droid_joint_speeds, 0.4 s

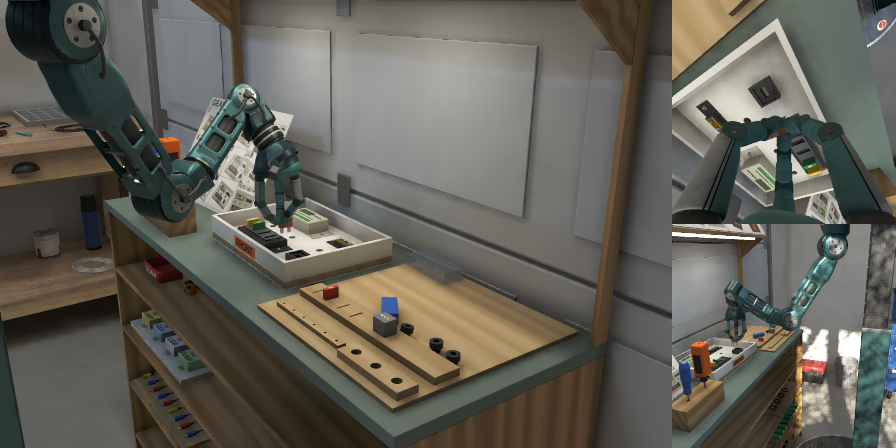R joints -25 25 102 -46 -113 -118, 489 106 953, 3 -1 -100, -49 87 -2, 3, tips 0 -10 151, 7 4 150, -11 6 151. Torso joints 715. Base. Camera -148 -1057 1389, 52 79 -32, 83 -56 -1

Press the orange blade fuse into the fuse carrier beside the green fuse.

[-0.40, 0.28, -0.62, -0.03, 0.01, 0.53, 0.93, 0.000, 0.000, 0.000, 0.000, 0.000, 0.000, 0.000, 0.000, 0.000, 0.000, 0.000, 0.000, 0.000]
